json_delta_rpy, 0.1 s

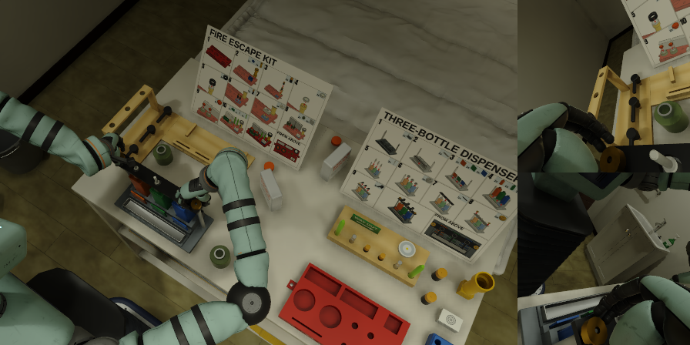R 506 -132 184, 0 -1 -100, -53 85 0, 32, tips 13 17 104, 20 62 106, 5 62 105. L 506 124 184, 0 0 -100, -75 -66 0, 32, tips 13 -17 104, 20 -61 105, 6 -62 105. Base. Camera 237 -497 1192, 38 25 -89, 54 -84 0

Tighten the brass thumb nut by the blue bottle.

{"left": {"position": {"x": -0.5, "y": -0.1, "z": -0.5}, "rotation": {"roll": -0.1, "pitch": 0.1, "yaw": 0.5}}}
